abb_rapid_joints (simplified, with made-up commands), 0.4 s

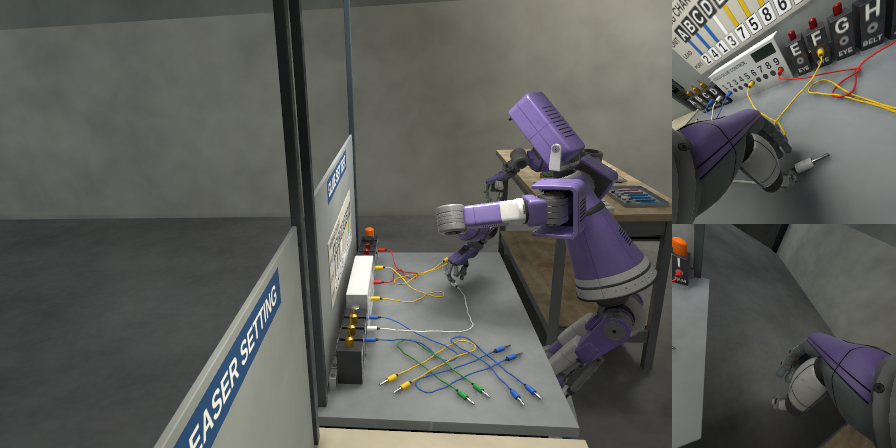R joints 143 86 -113 125 66 -70 53, 458 -350 225, 0 0 -100, 98 -18 0, 26, tips 15 26 124, 24 67 125, 6 67 125, -10 40 66. L joints 110 33 -116 127 51 -103 159, 398 147 45, 4 -3 -100, -53 -85 1, 26, tips 15 -26 124, 24 -67 125, 6 -67 125, -10 -40 66. Torso joints 441. Base. Camera -379 1846 899, 59 -74 -32, -79 -61 -5
T_ROB_R: MoveAbsJ [143.4,86.1,-112.8,124.6,66.2,-69.7,52.8], v10, fine, tool0;
T_ROB_R: g_MoveTo 25.8;
T_ROB_R: Set_thumb [15.1,26.5,123.8];
T_ROB_R: Set_index [24.0,67.1,125.3];
T_ROB_R: Set_middle [6.3,67.4,125.0];
T_ROB_R: Set_ring [-10.1,40.0,65.8];
T_ROB_L: MoveAbsJ [109.7,33.2,-116.3,126.9,51.4,-102.9,158.5], v10, fine, tool0;
T_ROB_L: g_MoveTo 26.2;
T_ROB_L: Set_thumb [15.3,-26.2,124.0];
T_ROB_L: Set_index [23.9,-67.2,125.1];
T_ROB_L: Set_middle [6.3,-67.5,125.0];
T_ROB_L: Set_ring [-9.9,-39.8,66.0];
Set_torso [441.4];
Set_base [0.0,0.0,0.0];

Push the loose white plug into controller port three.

T_ROB_R: g_MoveTo 26.0;
T_ROB_R: Set_thumb [15.2,26.3,123.9];
T_ROB_R: Set_middle [6.3,67.5,125.0];
T_ROB_R: Set_ring [-10.2,40.1,65.8];
T_ROB_L: MoveAbsJ [106.1,30.6,-117.4,122.0,48.2,-101.3,158.6], v80, fine, tool0;
T_ROB_L: g_MoveTo 18.4;
T_ROB_L: Set_thumb [15.3,-30.2,124.0];
T_ROB_L: Set_index [23.9,-63.1,125.1];
T_ROB_L: Set_middle [6.3,-63.2,125.0];
T_ROB_L: Set_ring [-9.9,-39.8,66.1];
